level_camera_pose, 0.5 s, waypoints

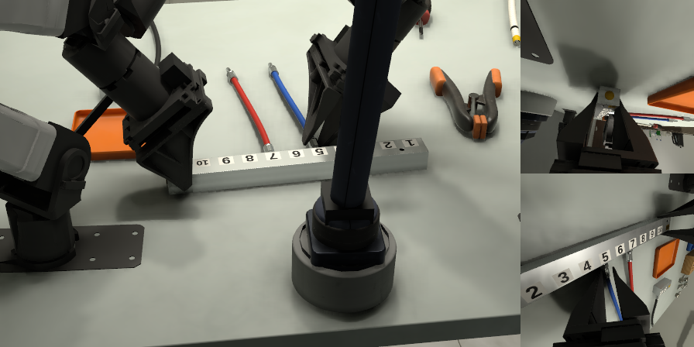R 61 556 860, -57 82 -8, -81 -58 -13, 18. L -95 561 799, 62 78 10, -16 0 99, 30. Camera 578, 0 58 82, 100 1 0
R515639465443582492419442487018 L476640450562578510484500599030

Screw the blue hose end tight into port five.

R516640465423563489438422489006 L476640450562578510484500599020
